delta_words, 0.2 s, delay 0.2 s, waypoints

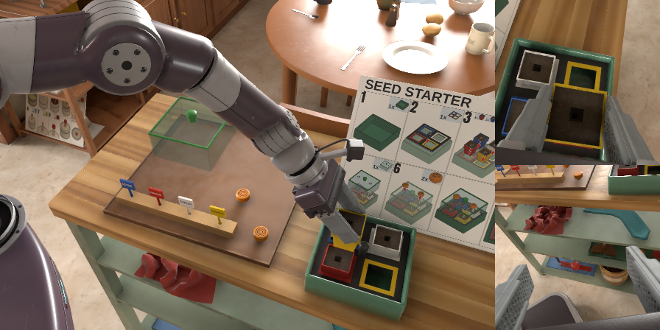R -21 585 66, -1 50 86, 100 4 -1, 94. L 158 605 455, 60 76 -24, -36 -1 -93, 50. Base. Camera 1609, -3 71 71, 100 4 0

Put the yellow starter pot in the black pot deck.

R right 0 tipaway 0 L right 36 down 18 near 28 tipaway 0 close 12 B500500500
